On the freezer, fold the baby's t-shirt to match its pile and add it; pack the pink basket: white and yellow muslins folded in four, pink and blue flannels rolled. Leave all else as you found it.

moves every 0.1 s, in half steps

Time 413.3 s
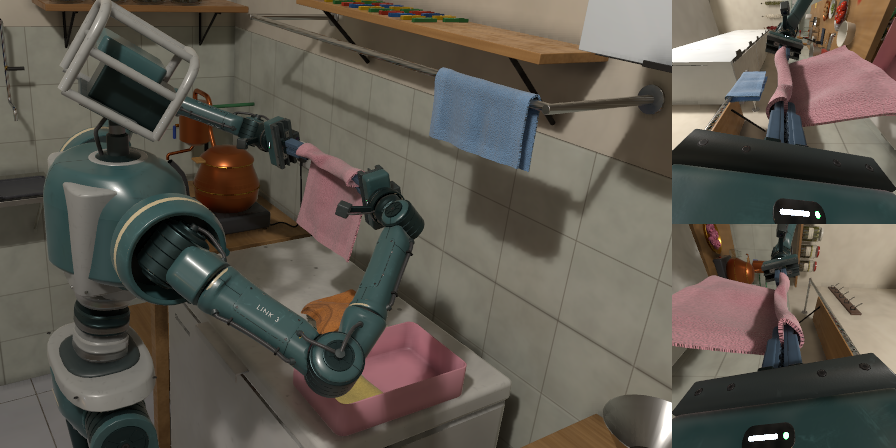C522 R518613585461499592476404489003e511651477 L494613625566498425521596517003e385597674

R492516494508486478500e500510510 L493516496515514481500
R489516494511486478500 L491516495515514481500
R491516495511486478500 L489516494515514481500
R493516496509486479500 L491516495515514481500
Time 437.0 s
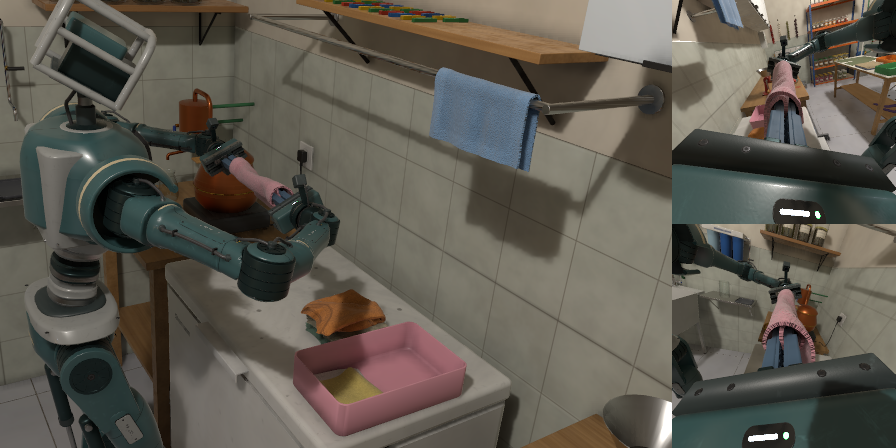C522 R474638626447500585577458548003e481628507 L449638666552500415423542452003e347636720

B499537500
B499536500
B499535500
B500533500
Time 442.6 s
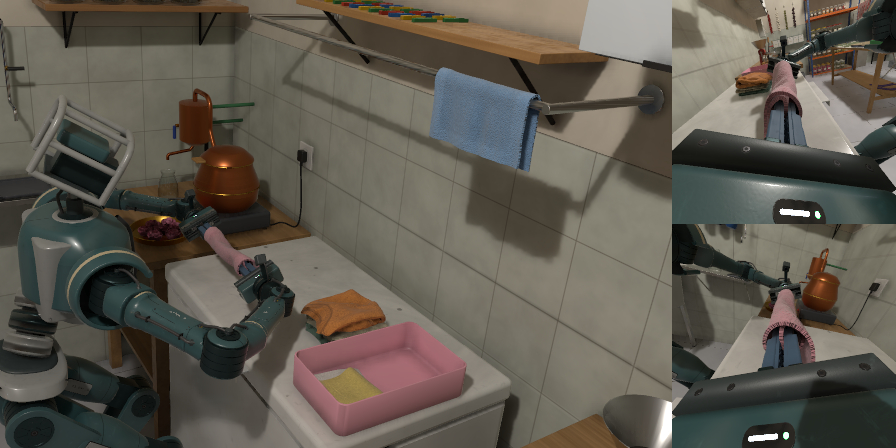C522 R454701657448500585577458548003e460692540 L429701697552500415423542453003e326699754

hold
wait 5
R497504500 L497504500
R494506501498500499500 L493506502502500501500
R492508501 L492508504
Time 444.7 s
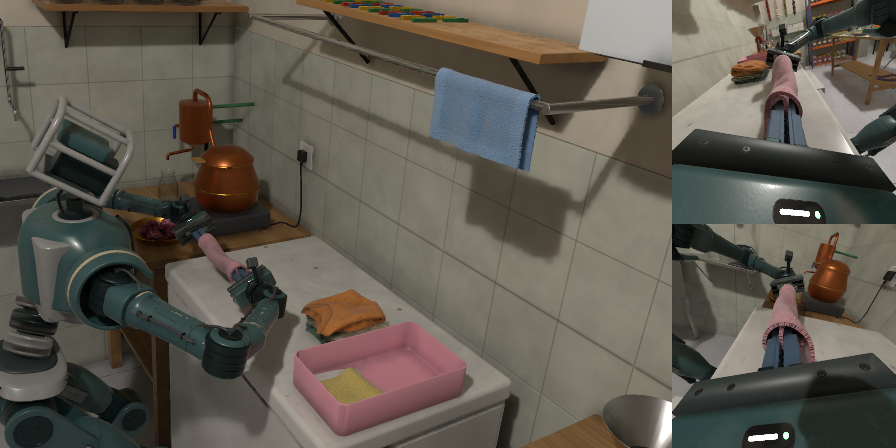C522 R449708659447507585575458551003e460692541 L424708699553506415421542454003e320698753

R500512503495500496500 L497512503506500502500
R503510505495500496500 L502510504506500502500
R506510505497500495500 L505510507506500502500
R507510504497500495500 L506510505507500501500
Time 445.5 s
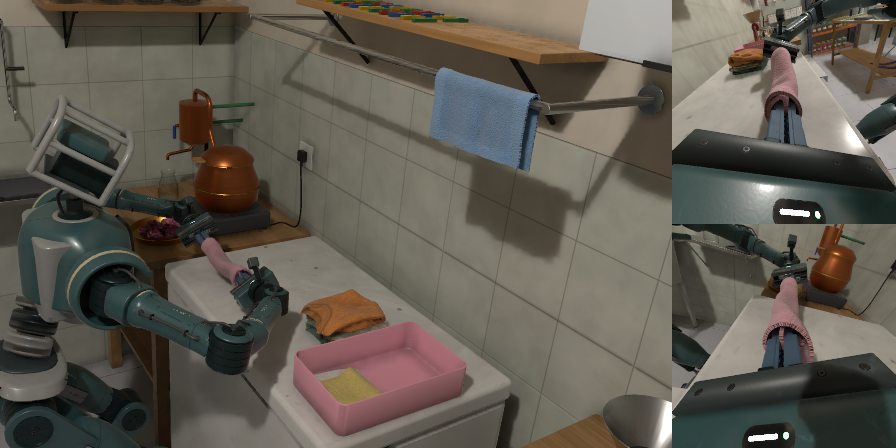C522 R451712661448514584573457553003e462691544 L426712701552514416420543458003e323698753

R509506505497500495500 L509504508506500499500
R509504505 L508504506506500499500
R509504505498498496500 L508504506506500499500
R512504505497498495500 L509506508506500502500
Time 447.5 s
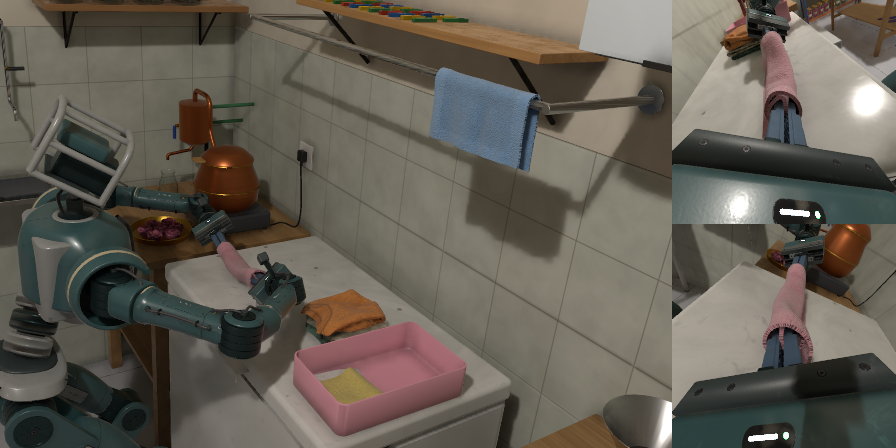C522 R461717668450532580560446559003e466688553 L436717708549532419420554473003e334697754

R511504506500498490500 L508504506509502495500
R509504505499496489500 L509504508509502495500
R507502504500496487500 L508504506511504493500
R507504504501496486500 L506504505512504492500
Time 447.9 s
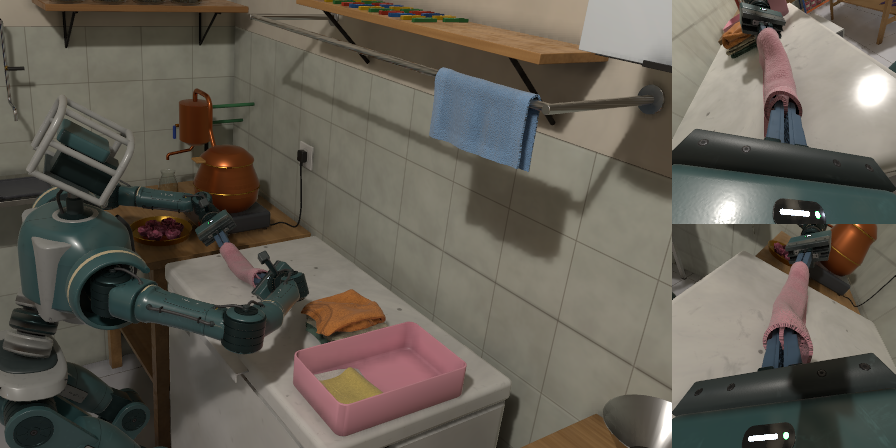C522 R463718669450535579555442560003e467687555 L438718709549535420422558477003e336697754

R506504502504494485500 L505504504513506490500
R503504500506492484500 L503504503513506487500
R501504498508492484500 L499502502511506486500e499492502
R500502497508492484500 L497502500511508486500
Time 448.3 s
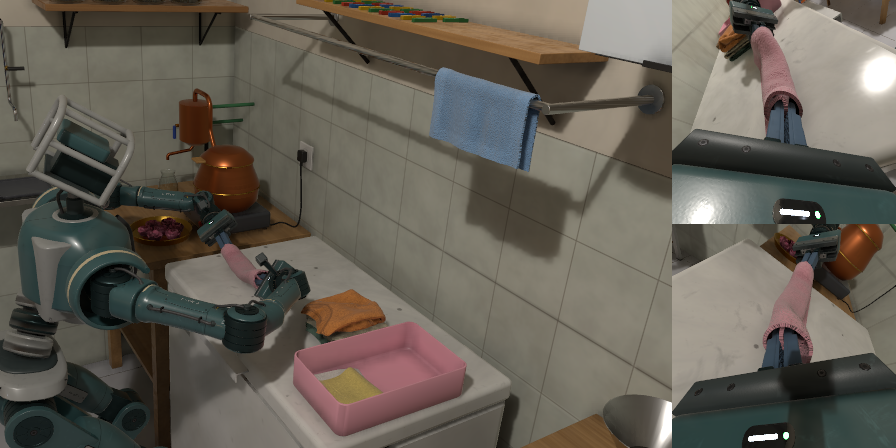C522 R464719669451538578545434560003e467687556 L439719709549538422426566486003e337697754

R500502497507492482500 L497502500513508485500
R498502499508492481500 L499502502511508483500
R498500499510492482500 L499502502511508483500
R500500497510492482500 L498502499513508485500
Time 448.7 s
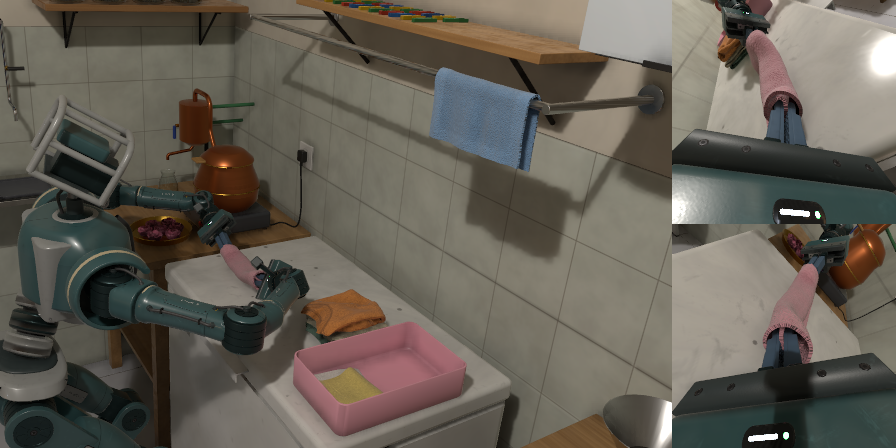C522 R463719669451540578530424558003e467688556 L438719709549540422435576498003e337697754

R500502497510492485500 L498500499511508486500
hold
R500500500
hold
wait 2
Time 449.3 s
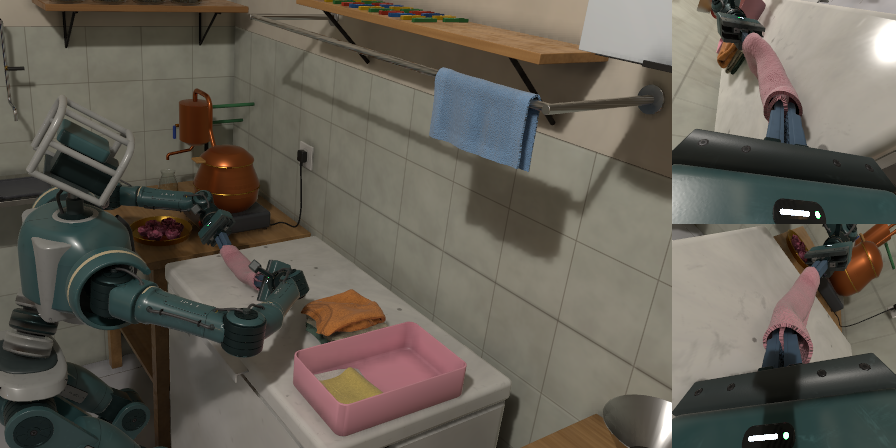C522 R463719669451540578523420555003e467689556 L438719709548541422440580504003e337697754

hold
R500500500502496494500 L498500499504502493500
R498498499507494485500 L498500499509506486500
R498500499510492482500 L497502500511508483500
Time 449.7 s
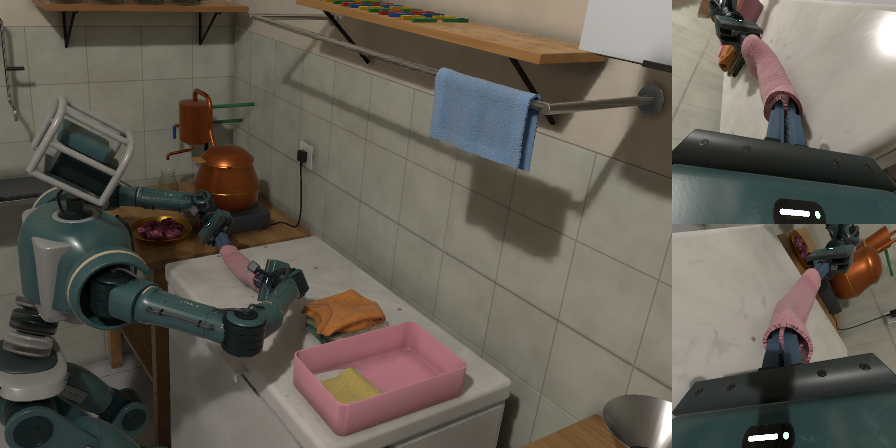C522 R463719669452541578516417553003e467689556 L438719709549541423445583509003e336698754

R498502499510492482500 L496502499511510483500
R498502499510490482500e500498500 L496502499510510482500
R497502497511490483500 L498502499510508482500
R497502497511490483500 L498502499511508483500
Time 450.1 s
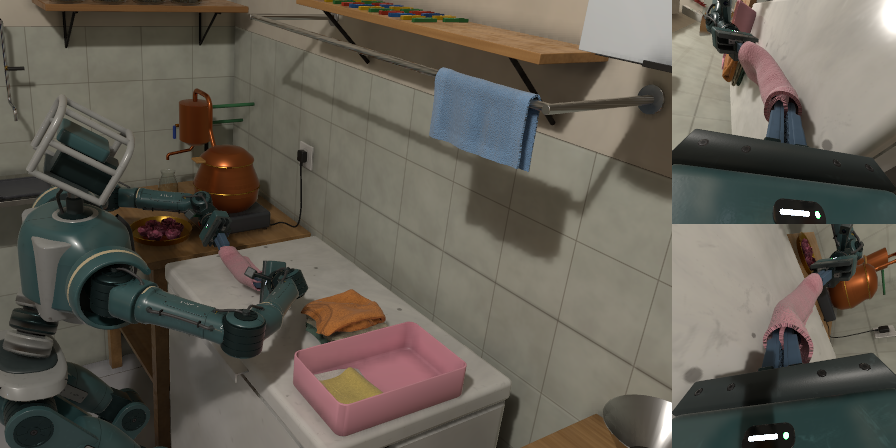C522 R462720669452541577501412548003e467689555 L438720709549540422457588519003e336699754

R497502497510492485500 L498502499511508483500
R498502499510492485500 L497502497508508484500
R497504497511492483500 L496502499508508484500
R497502497511490483500 L496502499511508483500
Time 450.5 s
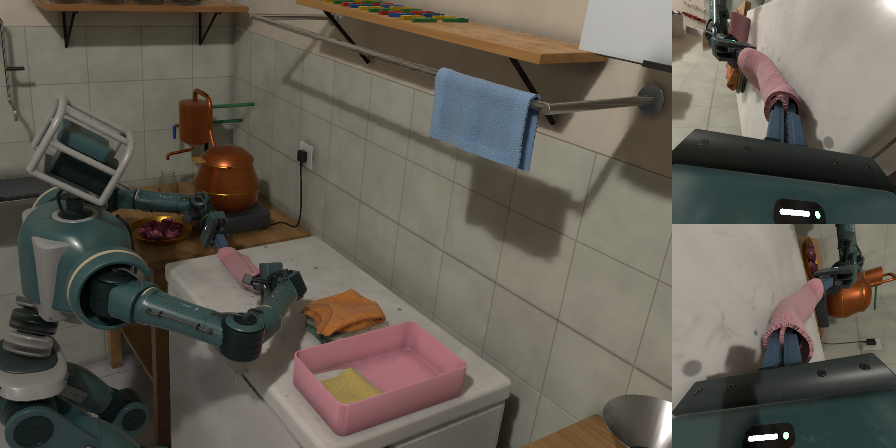C522 R462720668452541578488409540003e467691555 L437720708549540422470591528003e335700754

R497500497511490483500 L497502497511508483500
R497502497511492483500 L497502497510508482500
R497504497513492485500 L497504497508510484500
R497502497513492485500 L496504499508510484500
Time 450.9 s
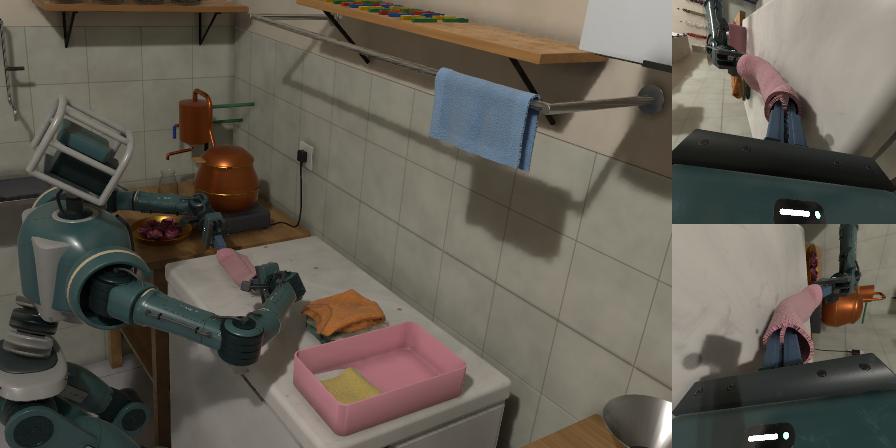C522 R461721668452540578474408531003e466693554 L436721708548539422484592536003e334701753

R497502497510492485500e495524496 L497502497510508482500
R498502499507494488500 L497500497506506487500
R498502499
L502500501501500498500
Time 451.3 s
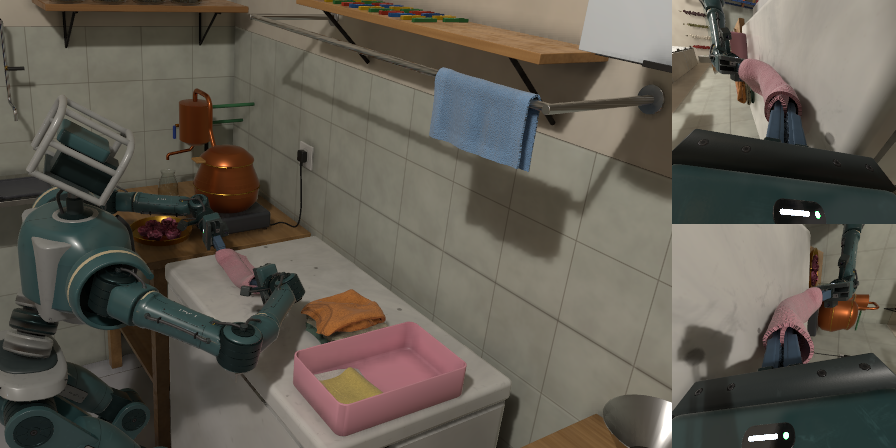C522 R461721668452540578467409526003e465696553 L436721707549538422492591540003e334703753

hold
hold
L499500502
R500500500500500500510
R500500500500500500506
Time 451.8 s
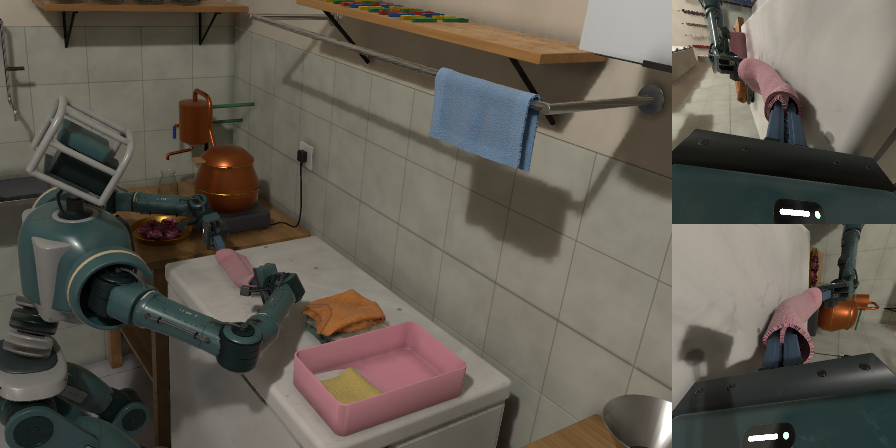C522 R461721668452540578467409526005e465696553 L436721708549539422492591540003e334702753

hold
hold
hold
hold
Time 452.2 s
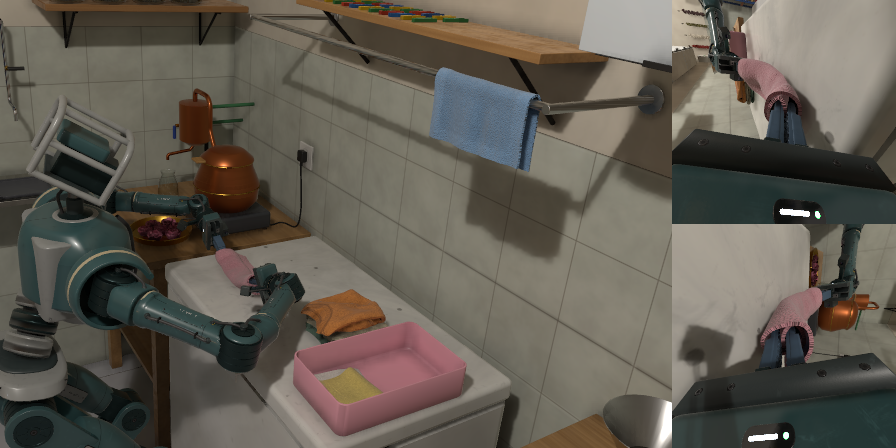C522 R461721668452540578467409526008e465696553 L436721708549539422492591540003e334702753

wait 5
R503498497
R505496494e497508495
R505494491e495514493
R505496491
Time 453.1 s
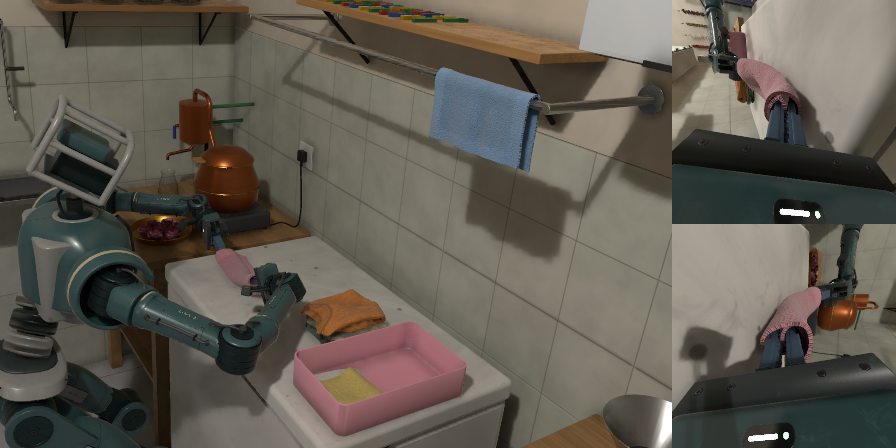C522 R461721666452540578467409526008e465698552 L436721708549539422492591540003e334702753

R505496491
R506496492
R507494488
R510492485
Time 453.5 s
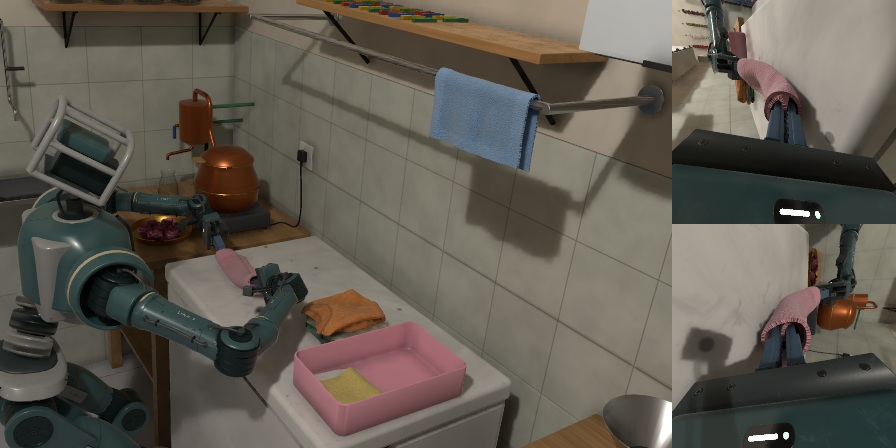C522 R463719664452540578467409526008e464697551 L436721708549539422492591540003e334702753

R510490485
R510490485
R508490484
R511490483
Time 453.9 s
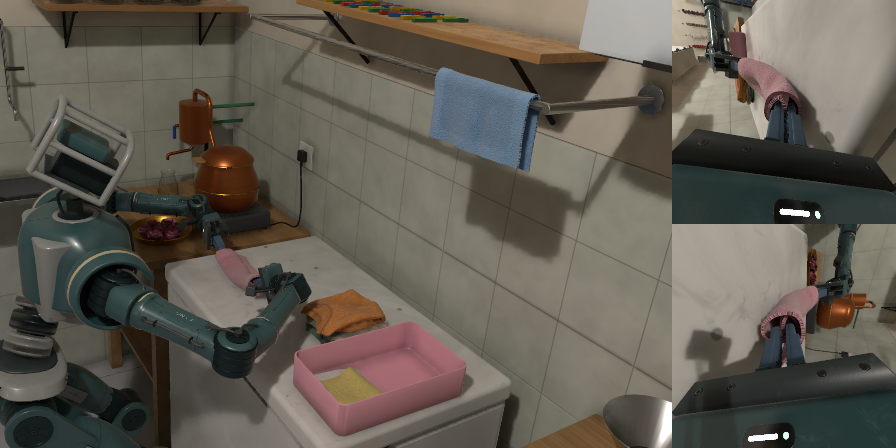C522 R465717661452540578467409526008e463697549 L436721708549539422492591540003e334702753

R511490483
R510490485
hold
hold
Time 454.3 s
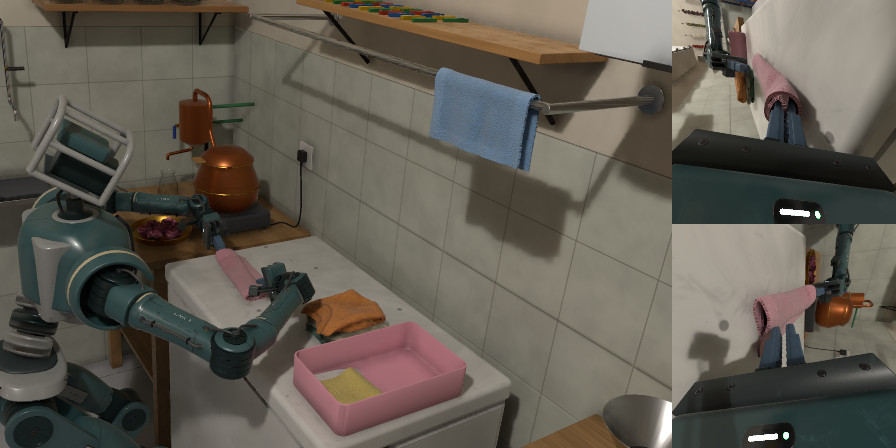C522 R467715658452540578467409526008e463696547 L436721708549539422492591540003e334702753

R500500500
hold
hold
R499496502491506505504
R499490502480512509508
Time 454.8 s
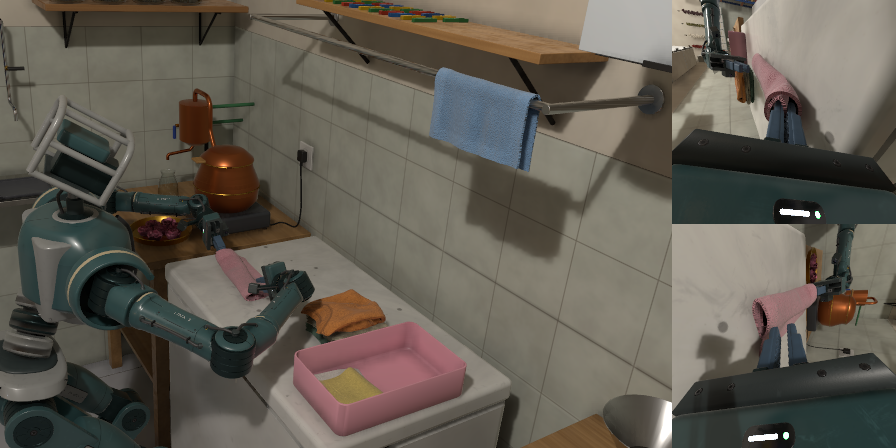C522 R467715658453542577471410532015e463695547 L436721708549539422492591540003e334702753

R499488502475514511500
R499488504475514511504
R499488504475514511500
R497488503477514509504
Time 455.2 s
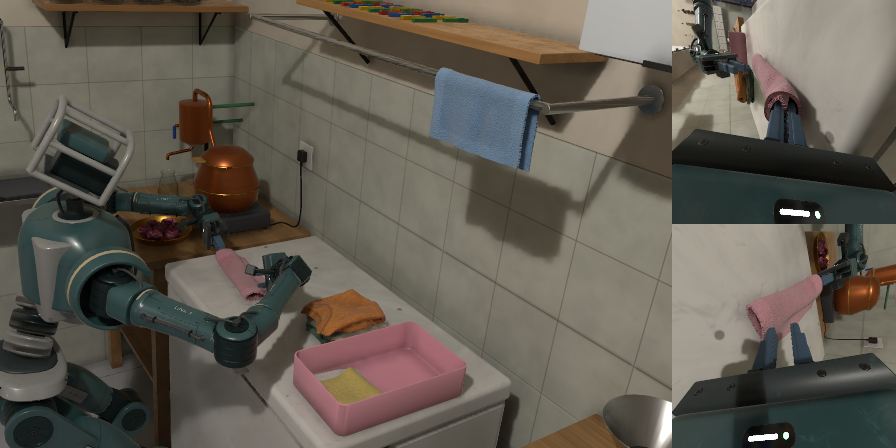C522 R466712659457553573482415550023e464690548 L436721708549539422492591540003e334702753

R496490505478514511500
R498492506477514512503
R499494504475514511500e509472518
R499494504475514511505
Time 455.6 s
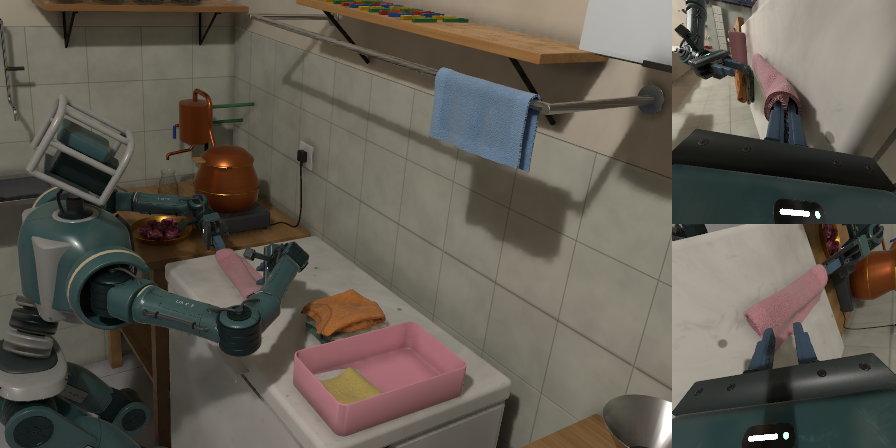C522 R466710660460562568495425566031e466685551 L436721708549539422492591540003e334702753

R496496505477514509500
R496498505477516509505
R496498507479518506500
R496500507479520503505
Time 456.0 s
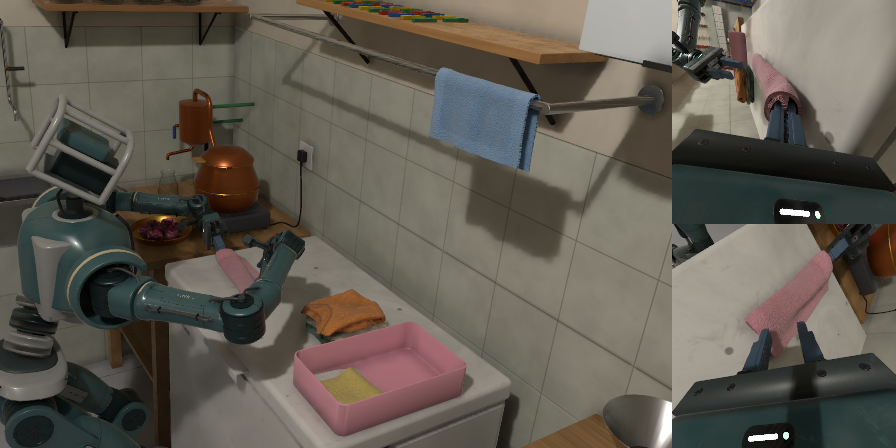C522 R465710661464570562509437577041e467680555 L436721708549539422492591540003e334702753

R496500507479522501500
R496500507479522501505
R496500507480522502500
R495500509480520502505
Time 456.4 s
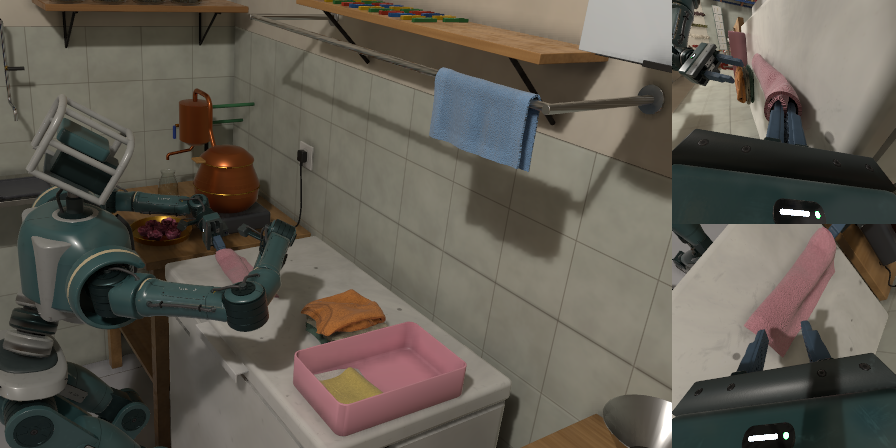C522 R464710663472578556521448583047e468675559 L436721708549539422492591540003e334702753

R495500509479520501500
R495500509477522502505e501468530
R495498509480522502500e500468531
R495498509480520502505e500472531
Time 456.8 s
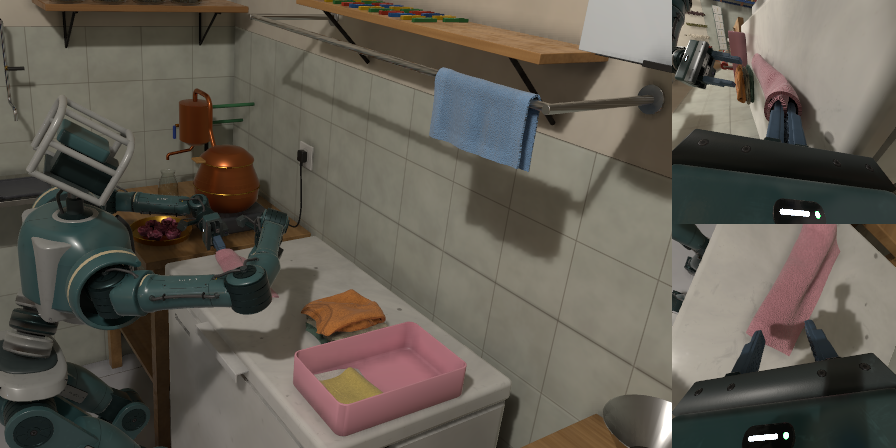C522 R463710665478586547536463586057e468669565 L436721708549539422492591540003e334702753

R494500511479522501500e499470536
R494502511479522501505
R494500511480520502500
R495500509480520502505
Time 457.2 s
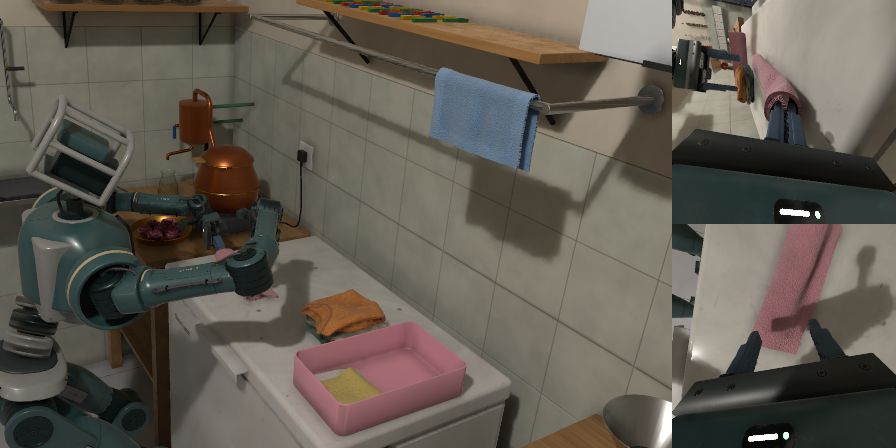C522 R462710667484593534551478583071e468663573 L436721708549539422492591540003e334702753

R495498509480522502500
R495498509479522501504
R495502509479522501500
R495502509480522499503
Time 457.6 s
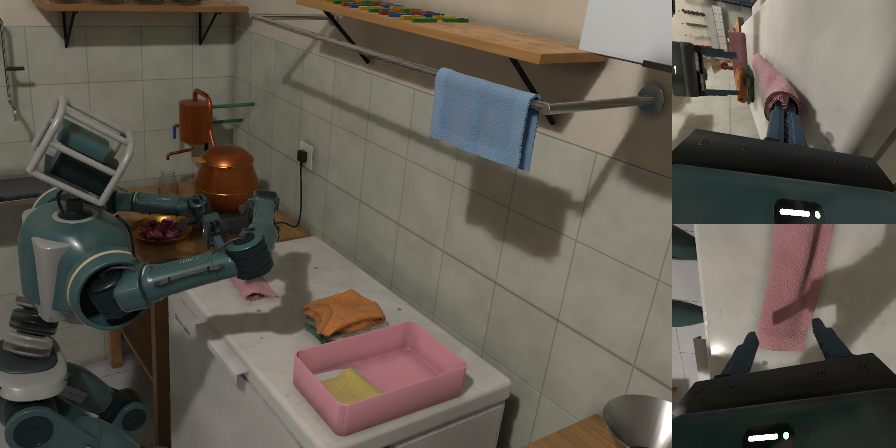C522 R461710669488597521565492575079e467658582 L436721708549539422492591540003e334702753

R495508509483522496500
R495512509485522493503
R496518507485524493500
R496522507485524493500
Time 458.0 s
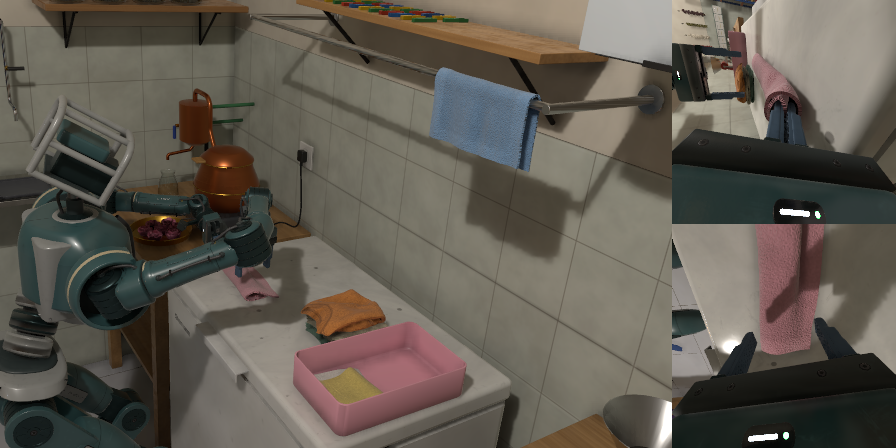C522 R460712671494599512576497565082e465655590 L436721708549539422492591540003e334702753

R495526509484524494500
R495524509484522494500
R496516505491514495500
R500506500498504499503
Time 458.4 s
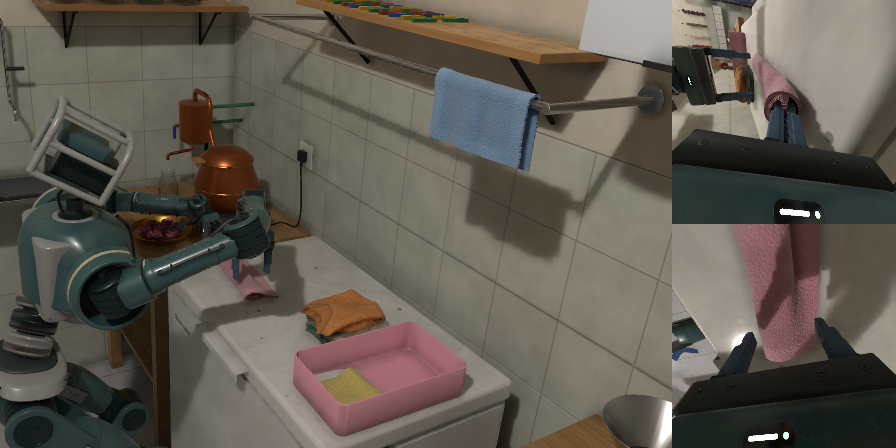C522 R459717672499600502585500553082e463654597 L436721708549539422492591540003e334702753

hold
R500500500
Re496492502
hold
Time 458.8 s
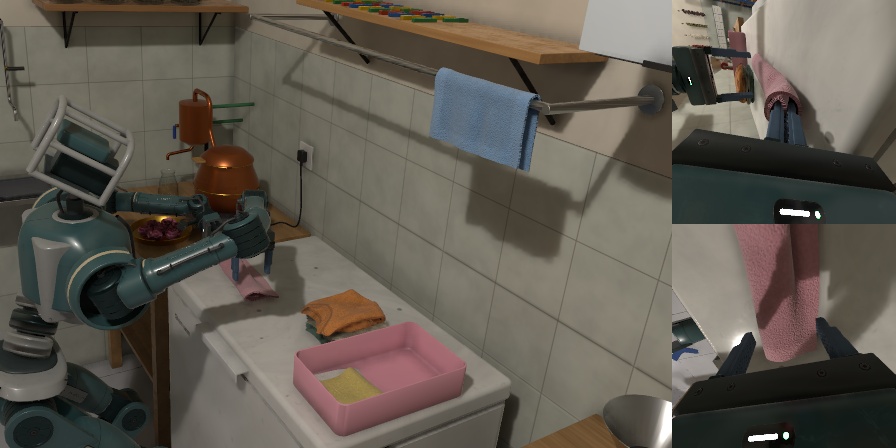C522 R459717672499600502585500553085e463653597 L436721708549539422492591540003e334703753

hold
hold
R498504499500502500500
R496508499500506500500
R494510498500506500500
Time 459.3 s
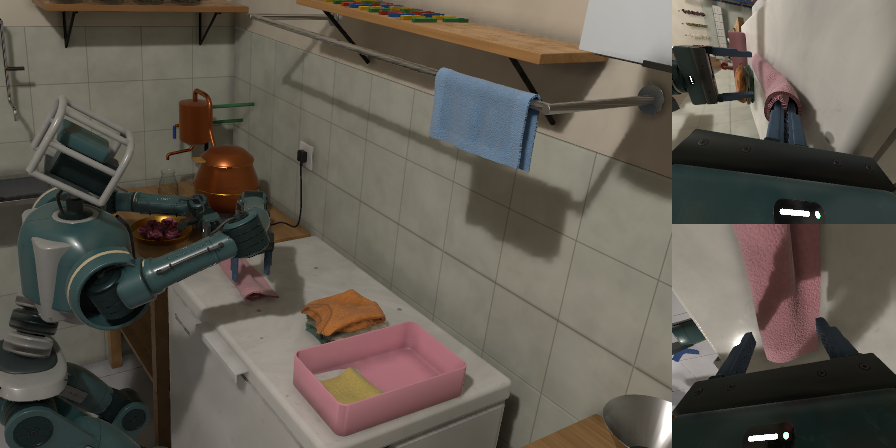C522 R458718672499600502586500551085e462653597 L436721708549539422492591540003e334703753

R495510496500506500500
R497510497498506499500
R497510497498506499500
R494510498500506500500
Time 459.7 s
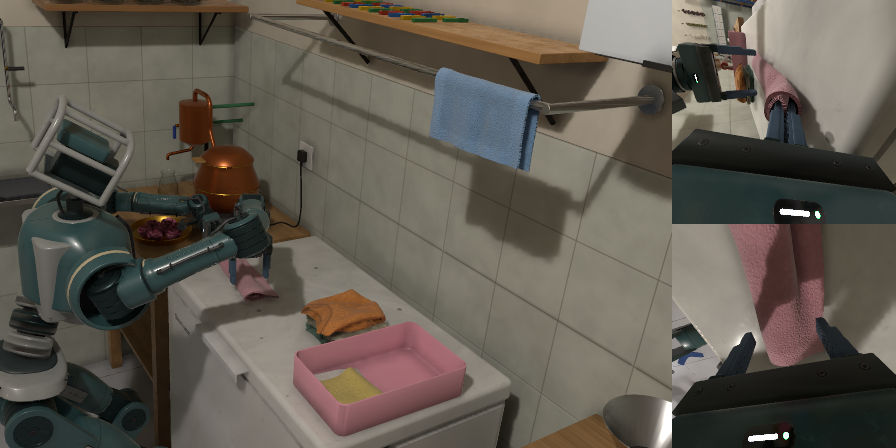C522 R457720672499600501588500547085e463653597 L436721708549539422492591540003e334703753

R497510497500506500500
R500512500
R500512500
R500512500
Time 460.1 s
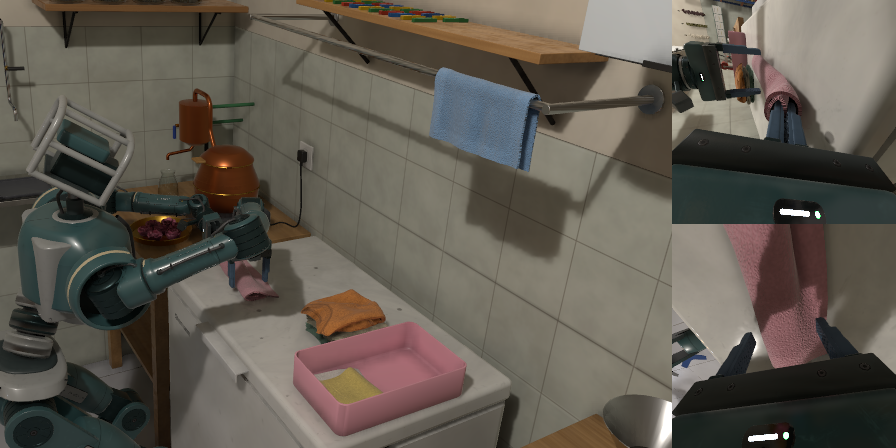C522 R457723671500600501589500545085e463654597 L436721708549539422492591540003e334703753

R500510500
R500512500
R500512500
R500508500
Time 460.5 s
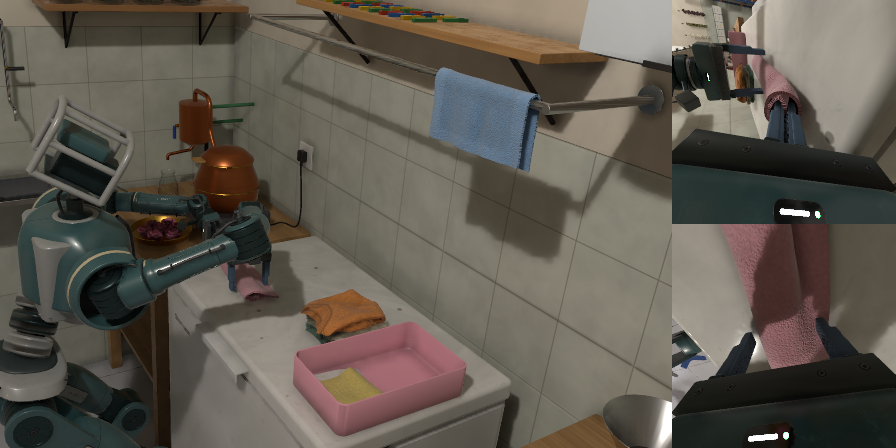C522 R457725671499600501589500545085e463655598 L436721708549539422492591540003e334703753

R500504500
hold
hold
hold
R500500500500500500497
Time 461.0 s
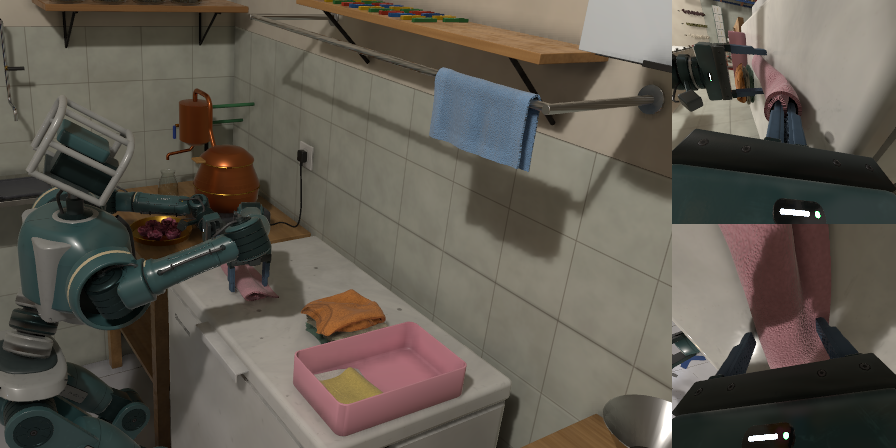C522 R457726671499600501589500545085e463655598 L436721708549539422492591540003e334703753

hold
hold
R500500500502500501497
hold
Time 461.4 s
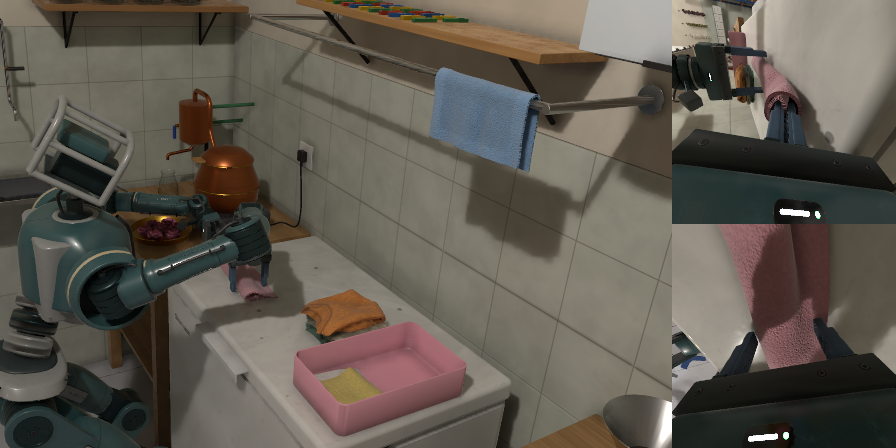C522 R457726671499600502589500545079e464656598 L436721708549539422492591540003e334703753

R502500501500500500497
hold
R500500500500500500497
hold
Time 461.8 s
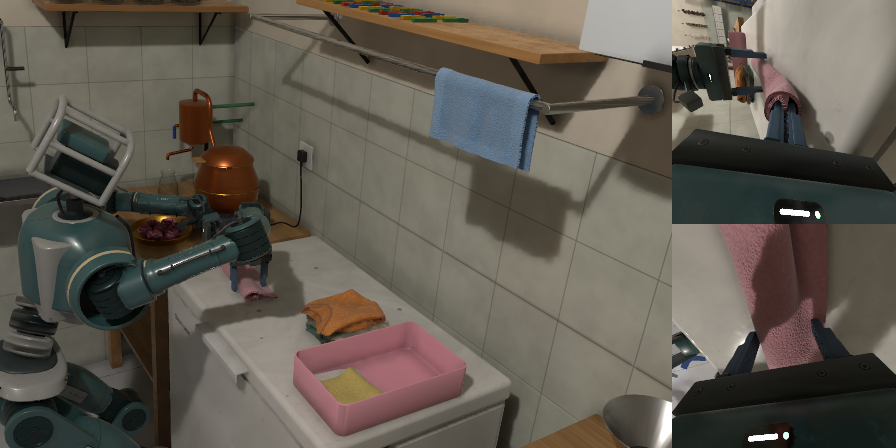C522 R457726671499600502589500545073e464656598 L436721708549539422492591540003e334703753

R500500500500500500497
hold
R500500500500500500497
hold
